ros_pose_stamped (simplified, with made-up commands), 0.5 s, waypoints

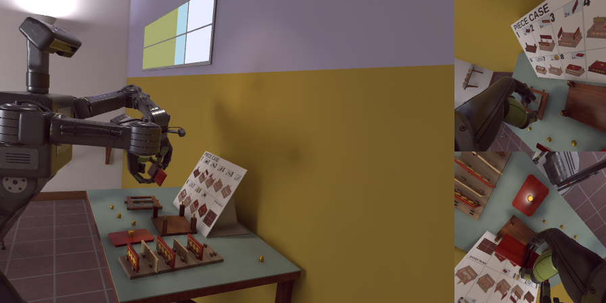R 399 108 228, 85 32 -42, -43 -5 -90, 45, tips 16 16 125, 24 76 126, 6 76 125, -10 43 56, -22 42 51. L 423 239 226, -20 -2 -98, -46 -88 11, 23, tips 15 -28 124, 24 -65 126, 7 -66 126, -10 -40 66, -22 -39 60. Base. Camera 389 -1193 535, 21 97 -15, 98 -20 10
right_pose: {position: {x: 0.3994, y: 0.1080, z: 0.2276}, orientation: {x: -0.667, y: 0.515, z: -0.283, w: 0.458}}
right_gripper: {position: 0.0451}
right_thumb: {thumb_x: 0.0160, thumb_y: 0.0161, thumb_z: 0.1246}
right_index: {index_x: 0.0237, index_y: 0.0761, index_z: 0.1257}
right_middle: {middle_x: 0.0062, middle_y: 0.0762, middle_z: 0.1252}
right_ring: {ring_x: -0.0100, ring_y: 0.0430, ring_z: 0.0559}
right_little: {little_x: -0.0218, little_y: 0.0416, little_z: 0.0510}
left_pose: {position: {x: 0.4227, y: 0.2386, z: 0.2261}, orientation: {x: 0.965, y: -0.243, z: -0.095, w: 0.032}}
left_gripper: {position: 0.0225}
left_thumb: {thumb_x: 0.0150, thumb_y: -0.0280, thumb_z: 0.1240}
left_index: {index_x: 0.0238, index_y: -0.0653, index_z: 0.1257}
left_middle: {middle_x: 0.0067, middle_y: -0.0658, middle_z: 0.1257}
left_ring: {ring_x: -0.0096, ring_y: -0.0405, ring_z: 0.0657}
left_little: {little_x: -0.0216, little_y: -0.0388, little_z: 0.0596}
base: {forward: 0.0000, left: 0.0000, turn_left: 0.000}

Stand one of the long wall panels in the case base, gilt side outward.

right_pose: {position: {x: 0.4013, y: 0.1030, z: 0.2334}, orientation: {x: -0.707, y: 0.409, z: -0.302, w: 0.492}}
right_gripper: {position: 0.0312}
right_thumb: {thumb_x: 0.0162, thumb_y: 0.0280, thumb_z: 0.1233}
right_index: {index_x: 0.0236, index_y: 0.0695, index_z: 0.1251}
right_middle: {middle_x: 0.0060, middle_y: 0.0707, middle_z: 0.1240}
right_ring: {ring_x: -0.0102, ring_y: 0.0433, ring_z: 0.0557}
right_little: {little_x: -0.0210, little_y: 0.0408, little_z: 0.0516}
left_pose: {position: {x: 0.4373, y: 0.1290, z: 0.2901}, orientation: {x: 0.882, y: -0.439, z: -0.159, w: 0.062}}
left_thumb: {thumb_x: 0.0149, thumb_y: -0.0283, thumb_z: 0.1249}
left_index: {index_x: 0.0238, index_y: -0.0654, index_z: 0.1257}
left_ring: {ring_x: -0.0097, ring_y: -0.0406, ring_z: 0.0657}
left_little: {little_x: -0.0215, little_y: -0.0387, little_z: 0.0596}
base: {forward: -0.0005, left: -0.0003, turn_left: 0.000}
